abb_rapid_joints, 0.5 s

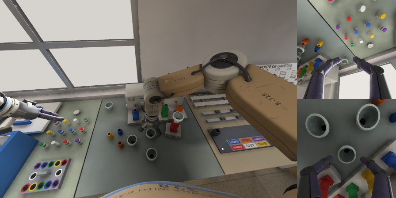R joints 96 -3 -116 86 -64 7 141, 361 -55 78, 0 0 -100, 78 63 0, 72, tips 0 -44 146, 0 44 146. L joints 103 74 -93 115 -72 2 11, 411 381 222, 36 -22 -91, 52 85 0, 30, tips 0 24 146, 0 -23 146. Torso joints 559. Base. Head -7 45. Camera 98 -7 610, 69 -9 -72, -12 -99 0
T_ROB_R: MoveAbsJ [95.8,-3.4,-115.7,86.3,-64.0,6.9,141.4], vmax, fine, tool0;
T_ROB_R: g_MoveTo 71.7;
T_ROB_R: Set_thumb [0.0,-44.4,145.7];
T_ROB_R: Set_index [0.0,43.9,146.4];
T_ROB_L: MoveAbsJ [103.3,73.7,-93.2,114.8,-72.1,2.3,11.1], vmax, fine, tool0;
T_ROB_L: g_MoveTo 30.0;
T_ROB_L: Set_thumb [0.0,24.1,146.2];
T_ROB_L: Set_index [0.0,-22.6,146.1];
Set_torso [558.8];
Set_base [0.0,0.0,0.0];
Set_head [-7.0,45.5];

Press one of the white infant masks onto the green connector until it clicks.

T_ROB_R: MoveAbsJ [93.1,-4.2,-117.3,83.6,-62.6,5.5,139.8], vmax, fine, tool0;
T_ROB_R: g_MoveTo 56.1;
T_ROB_R: Set_thumb [0.0,-34.4,145.7];
T_ROB_R: Set_index [0.0,29.9,145.4];
T_ROB_L: g_MoveTo 30.3;
T_ROB_L: Set_index [0.0,-22.2,146.1];
